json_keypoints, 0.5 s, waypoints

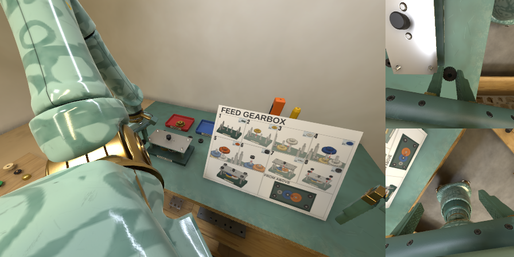R 411 -27 249, 0 0 -100, 0 -100 0, 110. L 146 561 103, 0 0 -100, -89 -46 0, 25. Base. Head 62 39. Camera 132 76 524, 37 69 -63, 88 -47 0
{"right": {"points": [411.3, -26.5, 368.7, 411.1, 38.5, 248.7, 411.1, -91.5, 248.8]}, "left": {"points": [145.9, 561.3, 223.3, 125.7, 551.1, 103.4, 165.5, 571.6, 103.3]}, "base": [0.0, 0.0, 0.000], "head": [1.082, 0.677]}

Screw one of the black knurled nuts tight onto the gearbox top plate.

{"right": {"points": [410.7, -26.4, 369.1, 410.7, 38.6, 249.1, 410.6, -91.4, 249.1]}, "left": {"points": [174.1, 580.7, 237.5, 173.5, 570.9, 117.5, 173.7, 591.2, 117.5]}, "base": [-0.1, 0.0, 0.000]}
